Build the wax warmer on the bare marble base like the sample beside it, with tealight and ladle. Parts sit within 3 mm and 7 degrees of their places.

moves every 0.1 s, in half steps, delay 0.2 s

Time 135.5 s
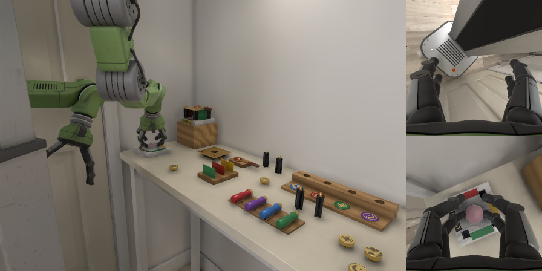C516 R453581516485585550596500528030t518477647i518523646m482524647r482476647e458512409 L406580426481585451419458459126t518574647i518426647m482426647r482574647e350513425

Rm500502498r500499498
R500498497t500497500i500504500m500503499r500497499
Rm500504500r500495500
Rm500507502r500493502
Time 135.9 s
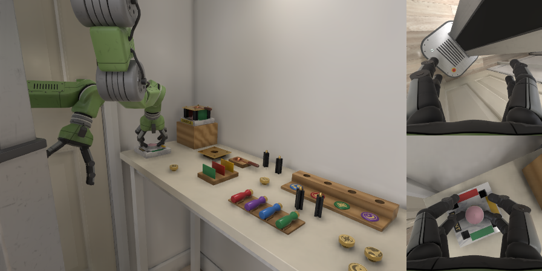C516 R453582516485585550596500528053t518465647i518534647m482526644r482475644e458512409 L406580426481585451419458459126t518574647i518426647m482426647r482574647e350513425

Rm500507502r500492502
Rm500506502r500494502
Rr500496501
R499496499r500496501
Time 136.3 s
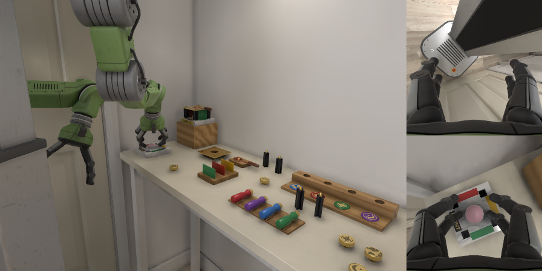C516 R453582516485585551596500528055t518464647i518536647m482533646r482467646e458512409 L407580426481585451419458459126t518574647i518426647m482426647r482574647e350513425

R501478499500502500500m500502500
R508460497500504500500r500498500
R535458487500516500500r500501500
R562466480501528499500r500501500
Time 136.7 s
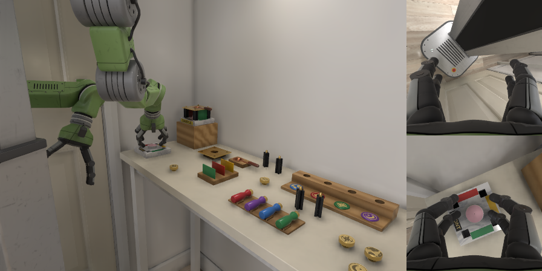C516 R453580516486585551596500528055t518464647i518536647m482536647r482463647e458512408 L407580426481585451419458459126t518574647i518426647m482426647r482574647e350513425

R578480475503536500500
R580490475503538500500e498506473
R582498474503538500500e497506477
R580498472501538499500e497502480
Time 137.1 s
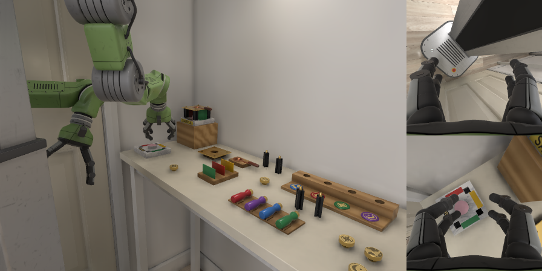C516 R464573513495585553599500511055t518464647i518536647m482536646r482464647e458512403 L406580426481585451419458459126t518574647i518426647m482426647r482574647e350513425

R580496472501538499500e497498486
R579498471501538499500e497500489
R579498471501538499500e499500493
R578498472501538499500e499500496
